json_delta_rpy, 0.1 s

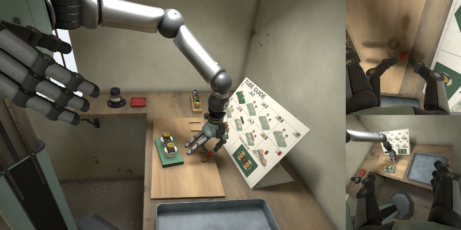R 439 -47 572, 35 71 -61, 82 -55 -17, 126, tips 0 -75 145, 23 74 147, 0 74 147, -23 74 147. L 518 469 52, 0 -1 -100, 77 64 0, 26, tips 0 23 145, 23 -101 130, 0 -20 147, -23 -103 129. Base. Camera 707 -227 695, -40 73 -56, 87 49 3

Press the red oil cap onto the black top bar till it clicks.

{"left": {"position": {"x": 0.1, "y": -0.1, "z": -5.2}, "grip": 0.21}}
